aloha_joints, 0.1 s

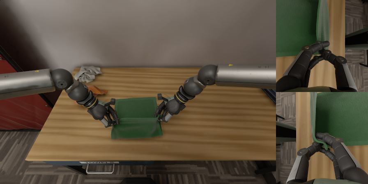R joints 100 47 -120 112 -42 20 157, 447 -108 882, -16 51 -85, 99 4 -16, 0, tips 0 -3 144, 23 -8 143, 0 14 148, -23 -6 142. L joints 91 54 -108 116 -51 15 153, 423 121 878, -15 -51 -85, -99 4 15, 0, tips 0 0 142, 23 10 142, 0 -17 149, -23 4 142. Torso joints 720. Base. Head 0 49. Camera 133 0 1444, 66 0 -75, 0 -100 0
[1.580, 0.938, -1.880, 2.029, -0.893, 0.266, 2.673, 0.00, 0.000, 0.000, 0.142, 0.023, 0.010, 0.142, 0.000, -0.017, 0.149, -0.023, 0.004, 0.142, 1.750, 0.824, -2.100, 1.957, -0.738, 0.350, 2.733, 0.00, 0.000, -0.003, 0.144, 0.023, -0.008, 0.143, 0.000, 0.014, 0.148, -0.023, -0.006, 0.142, 0.720, 0.000, 0.000, 0.000, 0.001, 0.850]

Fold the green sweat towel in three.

[1.589, 0.887, -1.921, 1.957, -0.887, 0.303, 2.657, 0.00, 0.000, -0.012, 0.134, 0.023, 0.010, 0.141, 0.000, 0.002, 0.141, -0.023, 0.005, 0.142, 1.724, 0.773, -2.105, 1.868, -0.745, 0.406, 2.712, 0.00, 0.000, 0.015, 0.133, 0.023, -0.010, 0.141, 0.000, -0.003, 0.142, -0.023, -0.006, 0.142, 0.720, 0.000, 0.000, 0.000, 0.001, 0.852]
